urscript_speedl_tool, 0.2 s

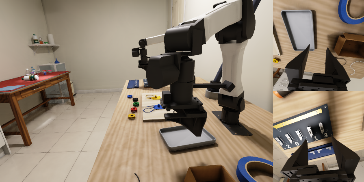R 110 211 1154, 6 100 -6, -12 -5 -99, 75. L 158 230 348, 2 100 4, -4 4 -100, 53. Camera 1127, -2 30 95, 100 5 0

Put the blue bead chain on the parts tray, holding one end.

speedl(in_tool([0.000, 0.000, 0.000, 0.00, 0.00, 0.00]), a=5) # right
rq_move(0) # right
speedl(in_tool([-0.095, -0.213, 0.019, -0.03, -0.01, -0.04]), a=5) # left
rq_move(92) # left
